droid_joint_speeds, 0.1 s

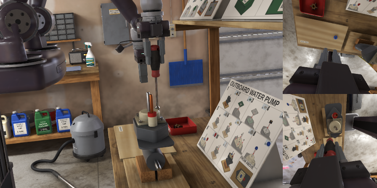R joints -18 20 24 91 0 46 102, 445 -63 390, -1 -1 -100, -99 -11 1, 33. L joints -1 10 63 72 0 34 1, 437 186 284, 1 0 -100, 0 -100 0, 19. Torso joints 997. Base. Camera 267 -1110 533, 12 97 -23, 99 -14 -7

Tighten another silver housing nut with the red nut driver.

[0.01, -0.01, 0.01, 0.00, 0.02, -0.01, 2.10, 0.75, 0.00, 0.00, 0.00, 0.00, 0.00, 0.00, 0.00, 0.80, 0.000, 0.000, 0.000, 0.00]
